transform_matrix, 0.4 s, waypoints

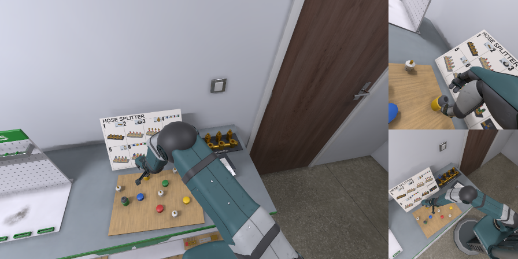R 531 418 89, 7 5 -100, 76 64 9, 41, tips 15 19 124, 23 74 125, 6 75 125. Base. Camera 20 172 928, 69 -1 -73, -2 -100 0
matrix: -0.646 0.761 0.065 0.531 0.763 0.644 0.055 0.418 0.000 0.085 -0.996 0.089; gripper: 0.041; thumb: 0.015 0.019 0.124; index: 0.023 0.074 0.125; middle: 0.006 0.075 0.125
base: 0.000 0.000 0.000

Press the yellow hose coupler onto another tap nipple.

matrix: -0.646 0.761 0.065 0.530 0.764 0.643 0.054 0.415 -0.001 0.085 -0.996 0.037; index: 0.023 0.075 0.125; middle: 0.006 0.074 0.125
